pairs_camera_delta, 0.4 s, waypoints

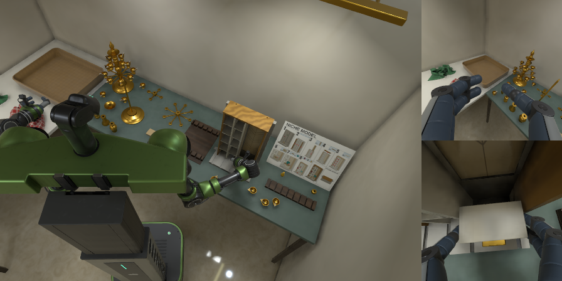R 190 145 1601, 18 13 98, 88 43 -22, 94, tips 0 -55 145, 12 56 146, -12 57 147. L -819 -191 1247, -30 -56 77, 95 -20 22, 34, tips 0 26 145, 12 -25 147, -12 -25 146. Base. Camera 2276, 6 -56 -83

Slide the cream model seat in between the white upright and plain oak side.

R: position x=-2 y=+4 z=-1 grip=+8 thumb thumb_x=+0 thumb_y=-5 thumb_z=+0 index index_x=+0 index_y=+5 index_z=+0 middle middle_x=+0 middle_y=+5 middle_z=+0 | L: position x=+0 y=+0 z=+0 grip=-1 thumb thumb_x=+0 thumb_y=+0 thumb_z=+0 index index_x=+0 index_y=+0 index_z=+0 middle middle_x=+0 middle_y=+0 middle_z=+0 | base forward=+0 left=+0 turn_left=+0.0
